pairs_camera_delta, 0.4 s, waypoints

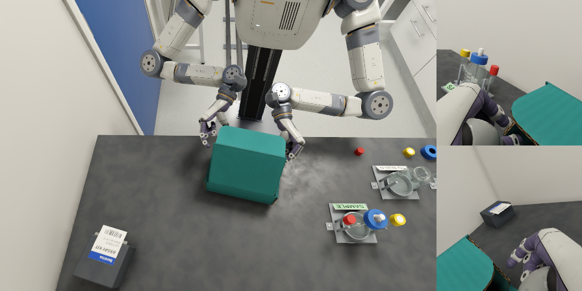R -7 -9 774, 18 98 6, -96 19 -18, 28, tips 16 16 125, 15 75 125, 7 44 67, -10 41 60, -22 40 54. L 200 53 758, -39 92 9, -82 -39 43, 0, tips 17 -40 125, 17 -52 126, 7 -45 63, -10 -43 56, -22 -42 51. Base. Camera 1638, 1 -46 -89

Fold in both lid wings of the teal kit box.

R: position x=-50 y=-25 z=-10 rotation rx=+8.5 ry=-9.1 rz=-5.8 grip=+13 thumb thumb_x=+0 thumb_y=-9 thumb_z=+0 index index_x=+0 index_y=+10 index_z=+0 middle middle_x=+0 middle_y=+0 middle_z=+6 ring ring_x=+0 ring_y=+0 ring_z=+3 little little_x=+1 little_y=-2 little_z=+6 | L: position x=-2 y=+1 z=+3 rotation rx=+0.6 ry=+0.6 rz=+0.2 thumb thumb_x=+0 thumb_y=-29 thumb_z=-13 index index_x=+6 index_y=+29 index_z=-15 middle middle_x=+0 middle_y=+0 middle_z=+0 ring ring_x=+0 ring_y=+1 ring_z=+0 little little_x=+1 little_y=+0 little_z=+0 | base forward=+0 left=+0 turn_left=+0.0
